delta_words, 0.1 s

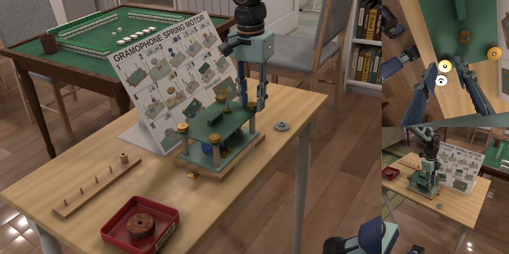R 112 486 885, 1 100 0, -80 0 61, 37. Camera 611, -5 53 85, 100 10 0

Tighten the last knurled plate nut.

R right 0 ccw 30
